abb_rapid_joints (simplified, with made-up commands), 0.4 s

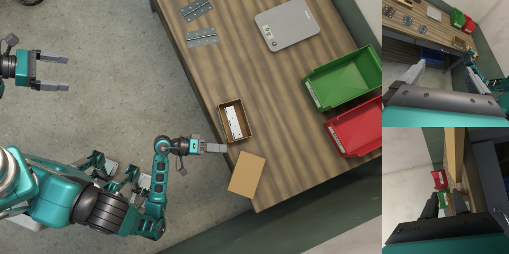R joints -14 20 -1 126 -59 -89 -20, 342 -464 70, 31 -94 -17, -5 16 -99, 35. L joints 42 29 -13 138 -102 91 28, 366 64 271, 35 -79 -50, -78 -54 32, 94. Torso joints 237. Camera 228 -395 1106, 14 6 -99, 36 -93 0
T_ROB_R: MoveAbsJ [-13.7,20.0,-1.5,126.0,-59.2,-88.9,-20.3], v10, fine, tool0;
T_ROB_R: g_MoveTo 35.4;
T_ROB_L: MoveAbsJ [42.3,28.8,-12.5,137.7,-101.7,90.9,27.7], v10, fine, tool0;
T_ROB_L: g_MoveTo 94.0;
Set_torso [237.0];

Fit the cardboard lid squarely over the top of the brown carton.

T_ROB_R: MoveAbsJ [-20.0,18.4,1.4,116.5,-68.0,-91.2,-5.4], v300, fine, tool0;
